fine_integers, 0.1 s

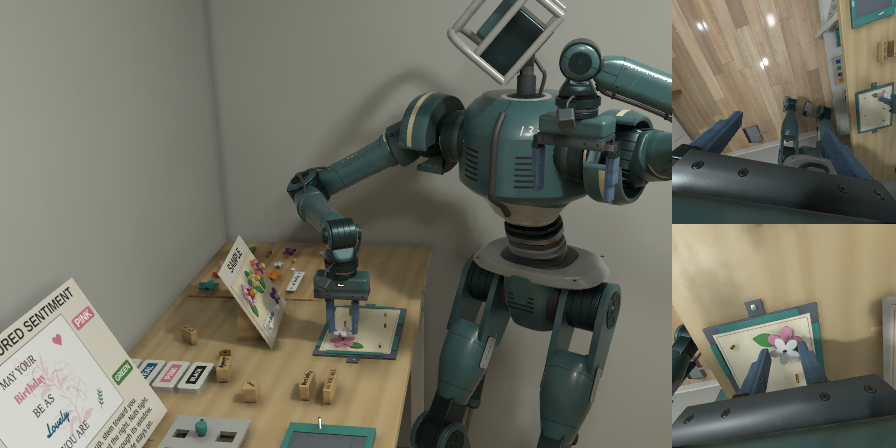R 377 -220 46, -1 -2 -100, 50 -86 1, 38. L 319 239 408, 0 0 -100, 0 -100 0, 110. Base. Camera 1506 762 790, -71 -62 -33, -65 76 -4
37671,-21975,4610,30201,8156,-148,3812,31861,23945,40780,31409,29,8,11000,0,0,0

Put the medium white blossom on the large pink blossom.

37623,-22105,3810,30189,8164,-182,3427,31867,23914,40798,31410,28,10,11000,4,22,-1
